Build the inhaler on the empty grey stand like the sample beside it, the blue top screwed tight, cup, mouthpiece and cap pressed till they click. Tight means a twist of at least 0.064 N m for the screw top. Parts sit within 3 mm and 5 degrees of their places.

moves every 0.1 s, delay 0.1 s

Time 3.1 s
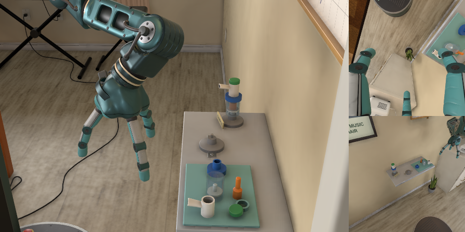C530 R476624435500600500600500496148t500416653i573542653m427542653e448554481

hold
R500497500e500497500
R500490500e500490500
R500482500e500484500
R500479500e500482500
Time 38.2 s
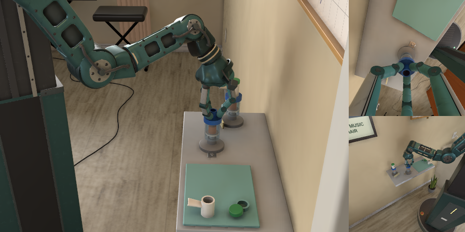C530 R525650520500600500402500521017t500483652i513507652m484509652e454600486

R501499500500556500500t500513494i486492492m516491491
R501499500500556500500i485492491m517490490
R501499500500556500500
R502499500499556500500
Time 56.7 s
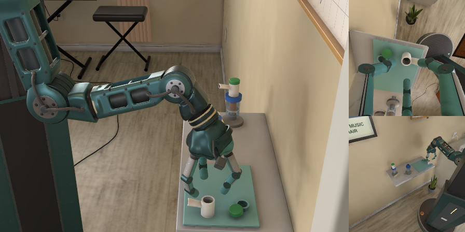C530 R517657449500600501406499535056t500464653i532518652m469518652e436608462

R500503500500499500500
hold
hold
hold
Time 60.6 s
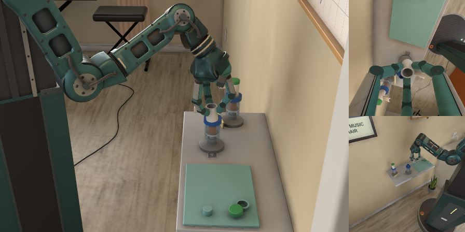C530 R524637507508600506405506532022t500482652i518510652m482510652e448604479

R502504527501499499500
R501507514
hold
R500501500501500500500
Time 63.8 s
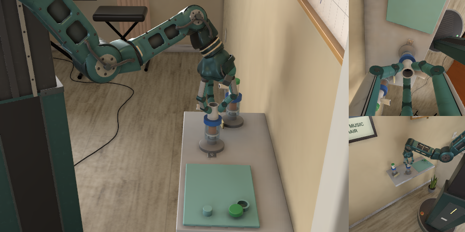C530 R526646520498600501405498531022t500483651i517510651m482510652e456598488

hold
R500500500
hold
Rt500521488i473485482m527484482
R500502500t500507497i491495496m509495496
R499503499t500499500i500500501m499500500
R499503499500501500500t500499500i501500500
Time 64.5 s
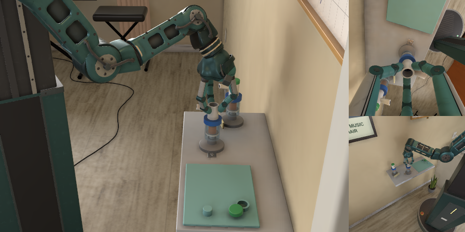C530 R526646520499600502405498531023t500482652i518510652m481511652e456598488

R500502500t500499500i501501500m499501500
R500500500t500498500i502501500m499501500
R500496500500499500500t500493500i505503500m495503500
R499486500t500485500i512507500m489506500
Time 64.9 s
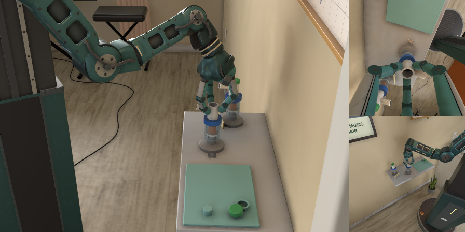C530 R526646520499600501405498532029t500479652i520512652m479512652e456598488

R500478497t500485500i512507500m489507500
R501478487i508505500m492504500
R503484473
R504494458
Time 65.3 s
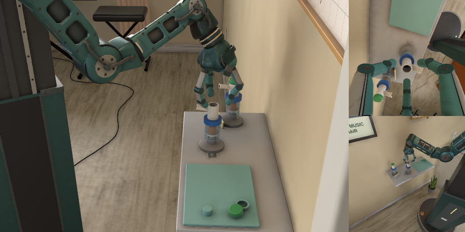C530 R526638517499600502405499531056t500464652i531518652m468518652e457598487

R505503448499500500500
R505511445
R505514446
R505516447
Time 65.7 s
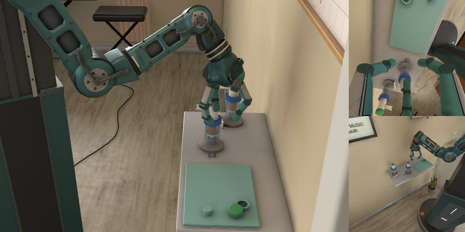C530 R528640495499600501405499531057t500463652i532518652m468519652e454601478

R505518447500501499500
R505521448
R504523448
R504524449499500500500
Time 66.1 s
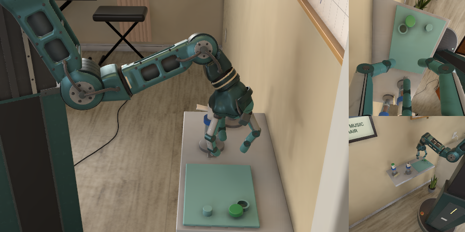C530 R531648472499600501405499532057t500463652i532518652m468519652e451604469

R504526451
R504527456499500499500
R504527463
R502523476499501499500
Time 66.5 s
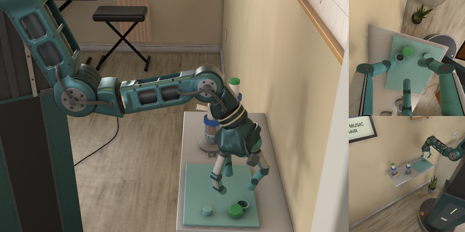C530 R533659452499600501405499532057t500463652i532518652m468519652e450604462

R501517489
R500509497
hold
hold
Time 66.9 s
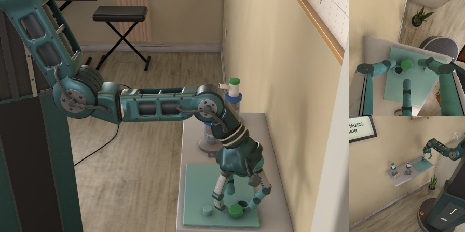C530 R533665447500600500405500532057t500463652i532518652m468519652e451604460

R500500500500505500500
R500500499501510500500
R501500499502515500500
R501500499502518501500
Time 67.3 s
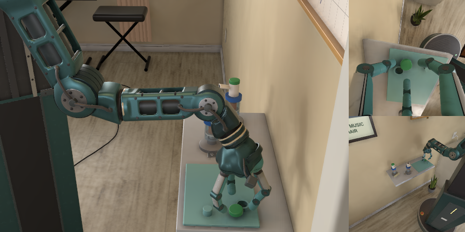C530 R533665447500600501409500542057t500463652i532518652m468519652e451604461

R500500500501519501500
R500501499501519501500
R500501499501519500500
R500500499502520500500
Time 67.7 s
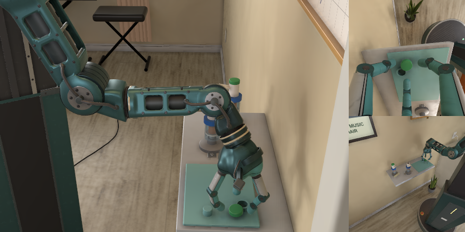C530 R533666447500600503424498565057t500463652i532518652m468519652e454603461

R500500499502520501500
R500501499502520501500
R500501499501519501500
R500500499501519501500
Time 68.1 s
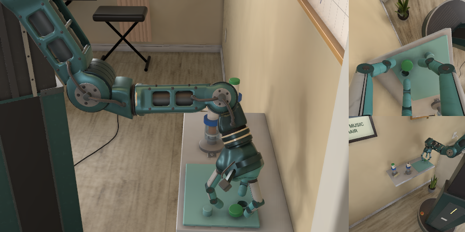C530 R533666446500600506450495586057t500463652i532518652m468519652e459601462

R500500500502519500500
R500500500502520500500
R499501499501520501500
R500500499501519501500
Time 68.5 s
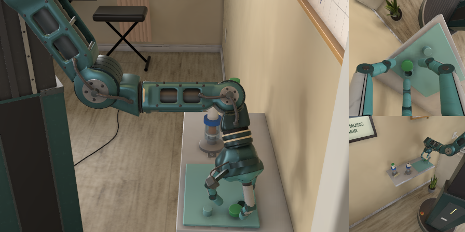C530 R533666446502600508474493596057t500463652i532518652m468519652e461599462

R500501500502519501500
R500501499502520501500
R500501499502520501500
R500500500502519500500
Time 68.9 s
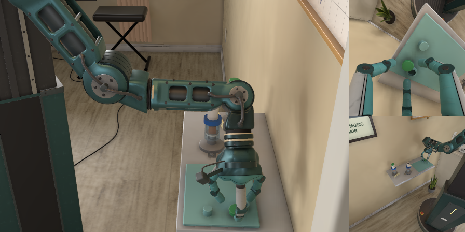C530 R533667446504599510507490599057t500463652i532518652m468519652e467596461

R500500500502519500500
R500501500501519501500
R500501500501520501500
R500501500502519501500
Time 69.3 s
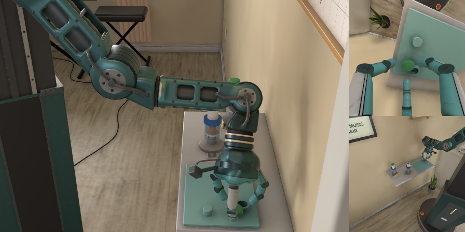C530 R533667446506599510531488594057t500463652i532518652m468519652e470594461

R500501500502517501500
R500503500502514501500
R500508500501508500500
R501512501500503500500
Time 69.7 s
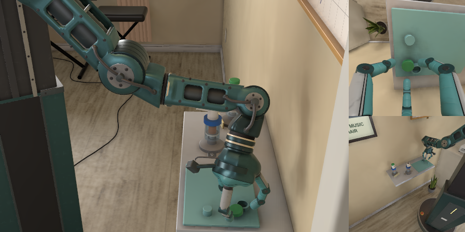C530 R533668446508599512553486584057t500463652i532518652m468519652e475590459

R500509502
R500503501
hold
hold
Rt500502500i498499500m502499500
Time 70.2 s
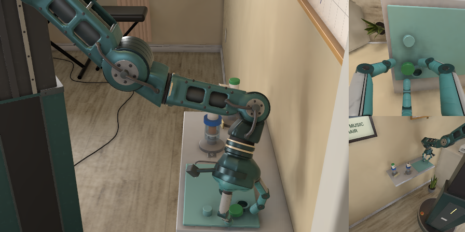C530 R534671447508599511554486583057t500463652i532518652m468519652e477589459

Rt500507500i493496500m507496500
Rt500511500i490494500m510494500
Rt500511500i490494500m510494500
Rt500511500i490494500m510494500
Rt500503499i496498498m504497498
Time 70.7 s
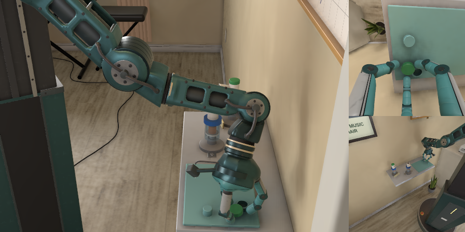C530 R534671446508599511554486583037t500473652i523514652m476514652e477589459

Rt500512495i484491492m517490492
Rt500523488i472484481m529484481
Rt500529483i465480474m535480474
hold
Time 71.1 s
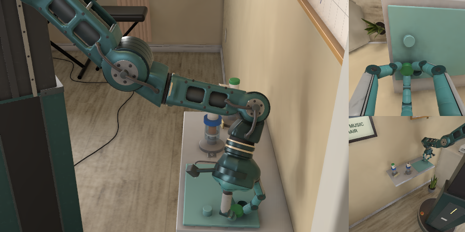C530 R534671446508599511554486583024t500479651i518510651m483510651e477589459

hold
R500490500500499500500t500527484m533481475
R500480501500497500500
R499474503499491499500
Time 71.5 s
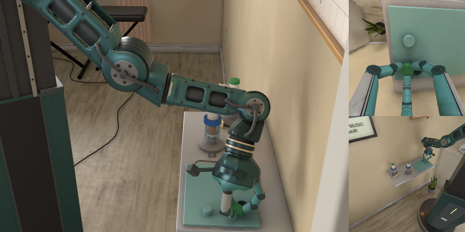C530 R534669446508599511553486584023t500480651i518510651m483510651e476589459

R499473507499486499500
R498472512499483500500
R498473516498481500500
R498475519498481500500
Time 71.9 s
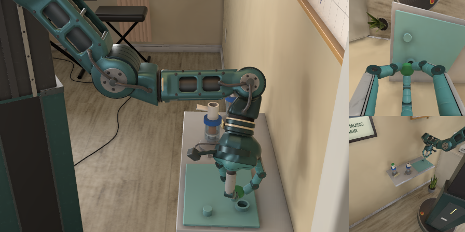C530 R533658449507599511537487592023t500480651i518510651m483510651e470594462

R498477523499481500500
R498479525499482499500
R497482526498482500500
R497483527498482500500
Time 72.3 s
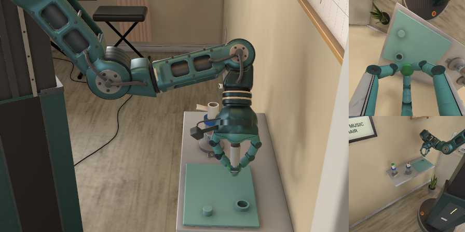C530 R532648459504599510510489599023t500480651i518510651m483510651e466597466

R498484528499481500500
R497486529499481499500
R497487529499481499500
R497488530499482500500
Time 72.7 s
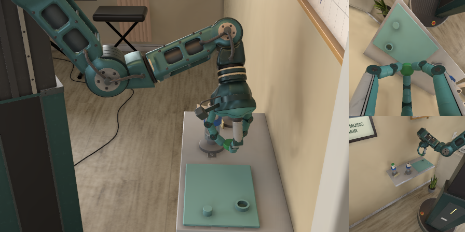C530 R531641471502600508482492598023t500480651i518510651m483510651e463598472

R497488530498482500500
R497490531498482499500
R497491531499481499500
R497492531499481500500
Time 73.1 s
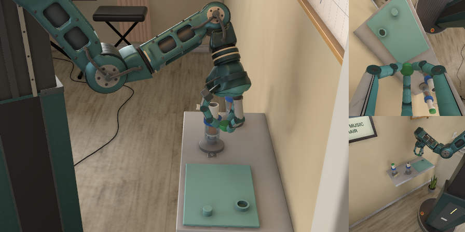C530 R529636484501600506456495590023t500480651i518510651m483510651e461598477

R497492531499482500500
R497494532499482499500
R497495532499482499500
R497497532499481500500
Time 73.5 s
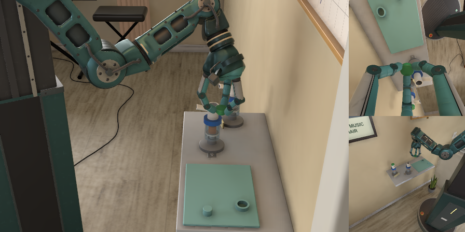C530 R528633497500600504433497574023t500480651i518510651m483510651e460598482

R496498532499481500500
R496501532499482499500
R496504531499482499500
R497509527499483500500
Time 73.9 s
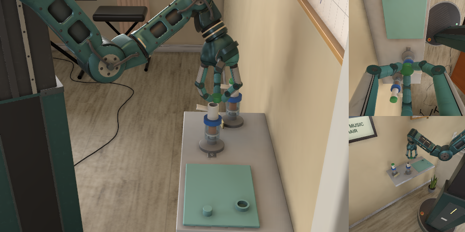C530 R527632511500600502415499553023t500480651i518510651m483510651e459597487

R498512522499485500500
R499513513499489499500
R499512505500494499500
R499508501
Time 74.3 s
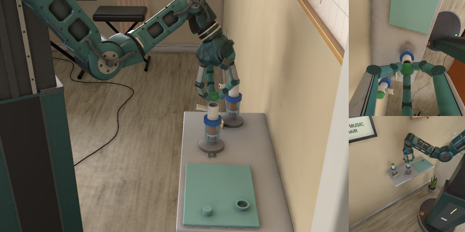C530 R526637521501600499405501532023t500480651i518510651m483510651e457597489

hold
R500500499500500500500
hold
hold
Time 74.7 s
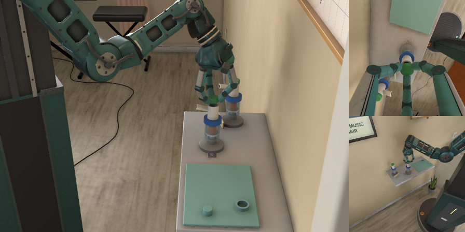C530 R525639521501600499405501531023t500480651i518510651m483510651e456598489

R500502500i467479475
R500504500i467479475
R500507500i467479475
R500509500i467479475
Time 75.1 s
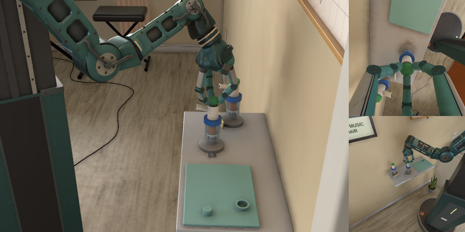C530 R525640521501600500405501531023t500480651i518510651m483510651e456598489

R500510500i467479475
R500510500i467479475
R500514500i467479475m533482476
R500517500i467479475m533482476
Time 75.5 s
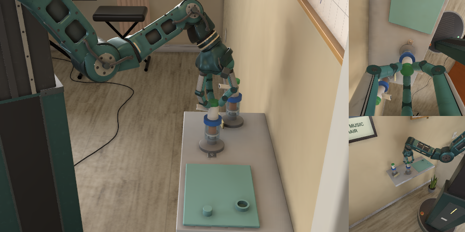C530 R526642521502600500405502531023t500480650i518510650m483510650e456598489

R500518500m533481475
R500516500
R500510500
R500504500
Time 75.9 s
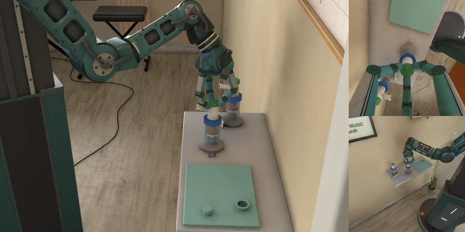C530 R526642521502600500405502531023t500480650i518510650m483510650e456598489

R500503500
hold
hold
R500500500
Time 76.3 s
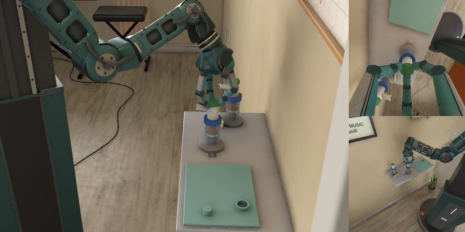C530 R526642521501600500405501531023t500480650i518510650m483510650e456598489

hold
hold
hold
R500500500
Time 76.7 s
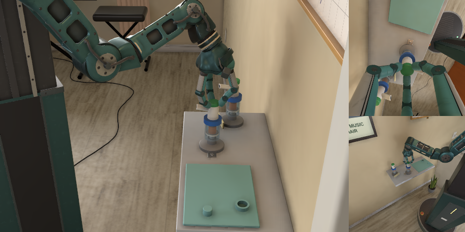C530 R526642521501600499405501531023t500480650i518510651m483510650e456598489

hold
R500500500
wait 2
R500502500t500514494i481489490m519489490
R500503500t500501500i499500500m501500500
Rt500499500i501500500m499500500
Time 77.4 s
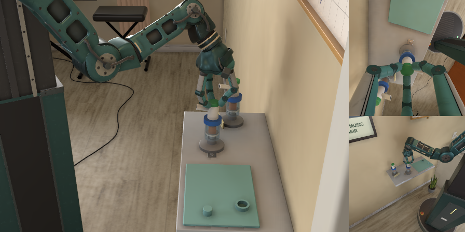C530 R526642521501600500405501531024t500480651i518511651m483510651e456598489

Rt500499500i501501500m499501500
R500502500t500499499m499501499
R500498500t500498500i502501500m499501500
R499489500t500490500i508505500m491505500
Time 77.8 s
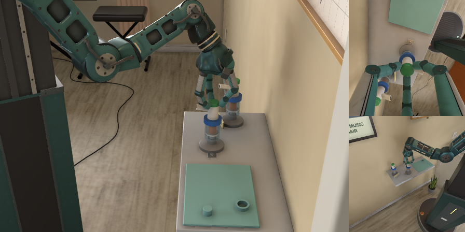C530 R526642521501600500405501531029t500478651i520512651m481511651e456598489

R498479499t500482501i515508500m485509501
R492473497t500480501i517510501m482510501
R484471495
R475475492
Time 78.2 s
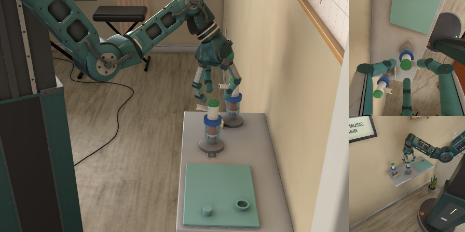C530 R523633520501600500405501531064t500458652i535520652m466520652e455598489

R471481490500499501500
R475488491
R483493494
R492498497
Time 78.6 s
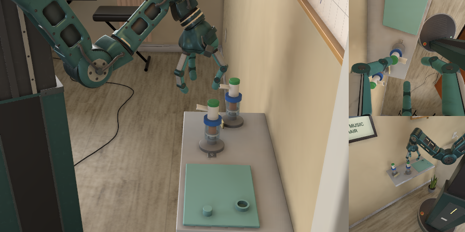C530 R513625516501600500405501530073t500455652i539523652m461522652e450601486

hold
hold
hold
hold
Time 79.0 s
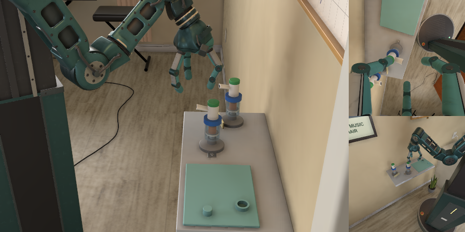C530 R511625516500600500405500530073t500455652i539523652m461522652e450601486

hold
hold
hold
hold
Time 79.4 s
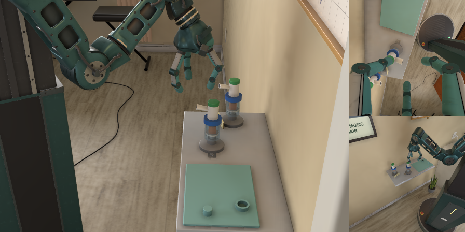C530 R511625516500600500405500530073t500455652i539523652m461522652e450601486

hold
hold
hold
hold
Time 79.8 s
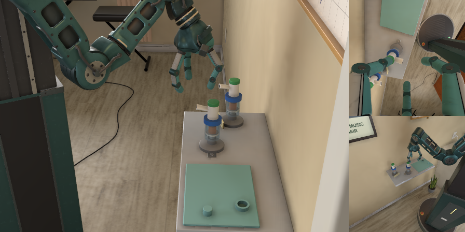C530 R512625516500600500405500530073t500455652i539523652m461522652e450601486

hold
hold
hold
hold
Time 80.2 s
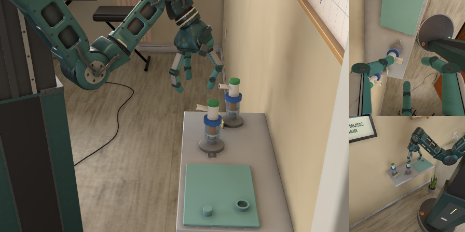C530 R511625516500600500405500530073t500455652i539523652m461522652e450601486

done
